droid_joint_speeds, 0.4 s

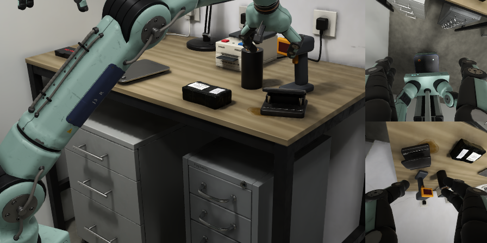R joints 26 26 7 58 -17 64 -128, 754 -549 209, 64 7 -76, 7 99 15, 80, tips 0 -52 177, 15 50 178, -15 50 178. L joints -49 43 -27 32 -74 164 43, 530 -19 349, 0 0 -100, 0 -100 0, 152, tips 0 92 177, 15 -91 178, -15 -91 178. Torso joints 368. Camera -563 -892 589, 83 39 -40, 41 -91 -4

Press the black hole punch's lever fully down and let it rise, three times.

[0.00, -0.02, 0.00, 0.02, 0.00, -0.01, 0.00, 0.47, 0.000, 0.000, 0.000, 0.000, 0.000, 0.000, 0.000, 0.000, 0.000, 0.00, -0.01, 0.00, 0.01, 0.01, -0.01, 0.01, 0.00, 0.000, 0.000, 0.000, 0.000, 0.000, 0.000, 0.000, 0.000, 0.000, 0.000]
